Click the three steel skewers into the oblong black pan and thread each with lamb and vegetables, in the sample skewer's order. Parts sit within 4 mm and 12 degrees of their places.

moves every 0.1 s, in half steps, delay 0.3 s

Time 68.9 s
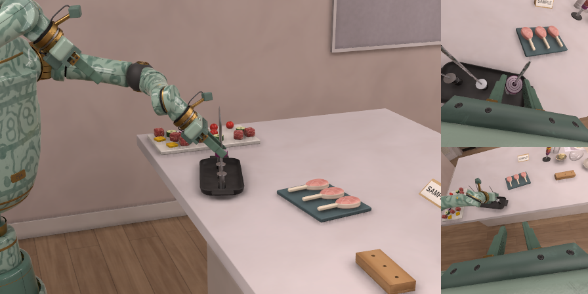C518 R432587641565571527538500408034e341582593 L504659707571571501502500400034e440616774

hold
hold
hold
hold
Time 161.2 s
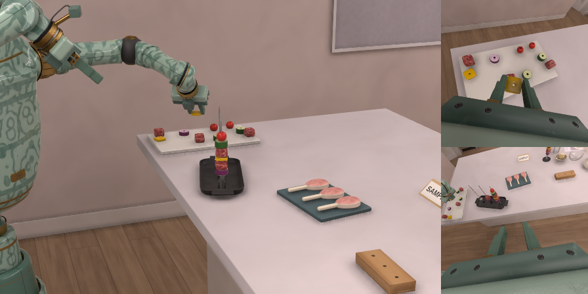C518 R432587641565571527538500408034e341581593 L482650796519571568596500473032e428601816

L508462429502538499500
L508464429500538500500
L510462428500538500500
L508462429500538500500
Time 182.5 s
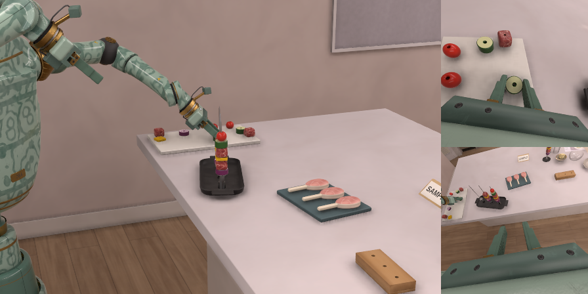C518 R432587641565571527538500408034e341581593 L501677809570571501502500400032e405606839

L493410453
L490422428
L489438411
L490444406
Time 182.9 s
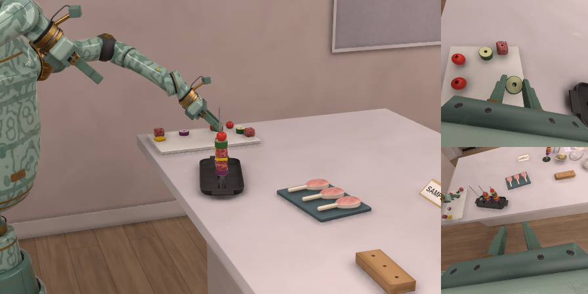C518 R432587641565571527538500408034e341581593 L501665807571571501502500400032e403603840

L489444404e542516471
L487444405e548512464
L486442403
L487446405
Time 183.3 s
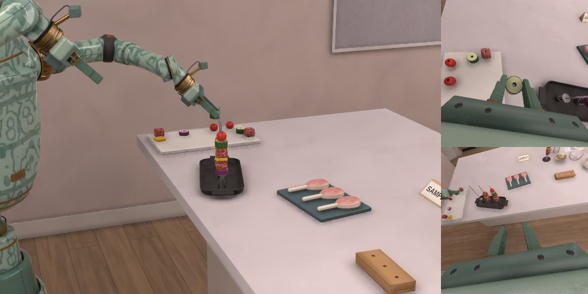C518 R432587641565571527538500408034e341581593 L499650790571571502502500400032e407604838

L489446404
L489446404
L487448401
L486454399
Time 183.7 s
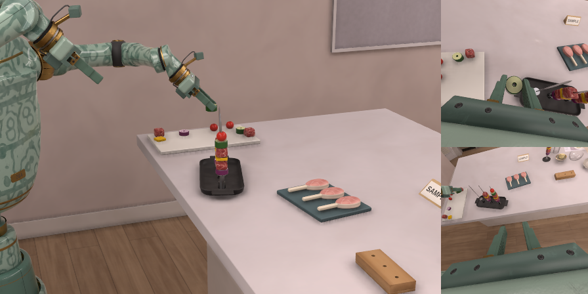C518 R432587641565571527538500408034e341581593 L496639770571571502502500400032e418607829

L486466397
L485478395
L487486405
L489496424
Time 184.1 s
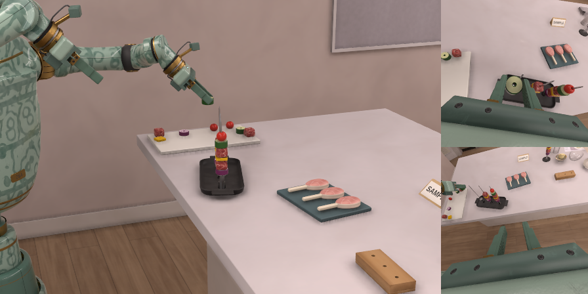C518 R432587641565571527538500408034e341581593 L494628749571571502502500400032e430608813

L493500453
L497500479
hold
hold
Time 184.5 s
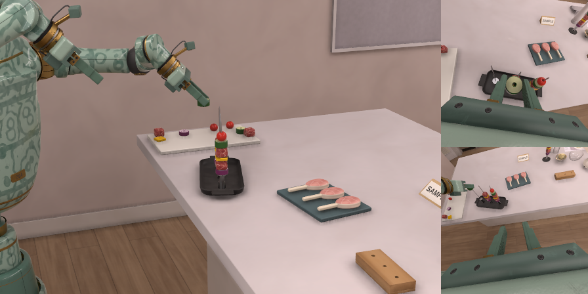C518 R432587641565571527538500408034e341581593 L491625729571571502502501400032e438607796

hold
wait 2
L499498503
hold
L499500503
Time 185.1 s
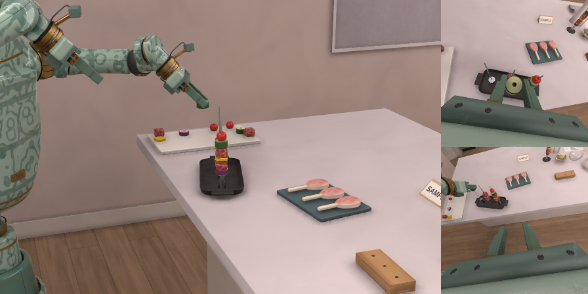C518 R432587641565571527538500408034e341581593 L491625726571571502502500400032e439607793

hold
hold
L520500502
L545502502
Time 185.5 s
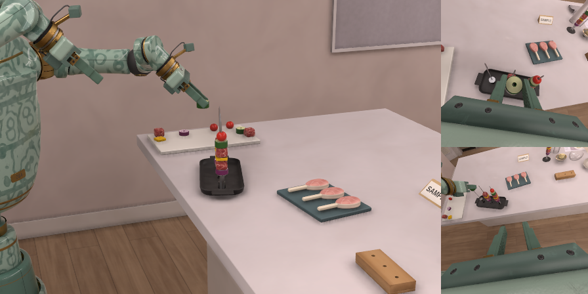C518 R432587641565571527538500408034e341581593 L491625727571571502502500400032e438607794

L553504501
L548506501
L533508501
L516512502
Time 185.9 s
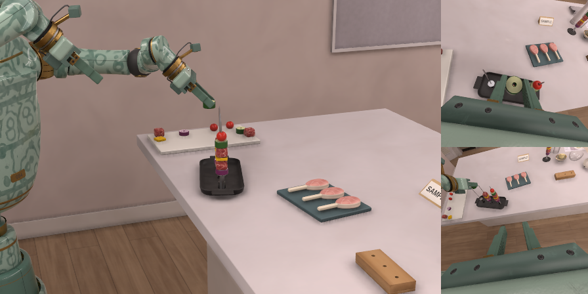C518 R432587641565571527538500408034e341581593 L497626727571571502502500400032e439607793

L504518500
L502524499
L500532500
L498542501
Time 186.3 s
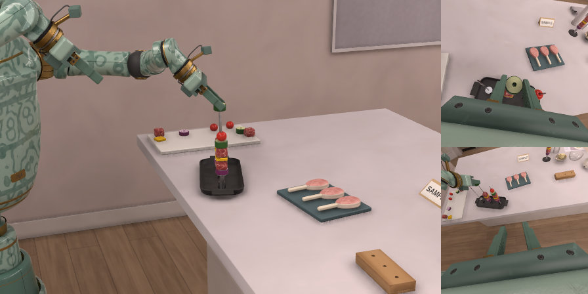C518 R432587641565571527538500408034e341581593 L503628727571571502502500400032e439609791

L498554501
L500564500
L501560502
L501544502
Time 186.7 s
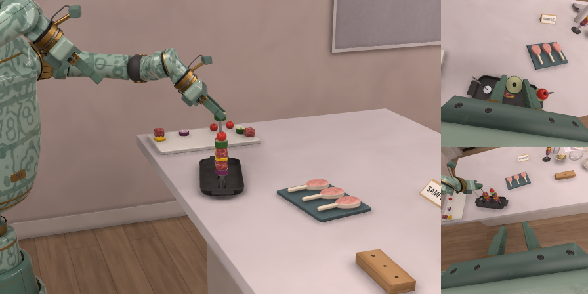C518 R432587641565571527538500408034e341581593 L503636727571571502502500400032e438612791

L498524501
hold
hold
hold
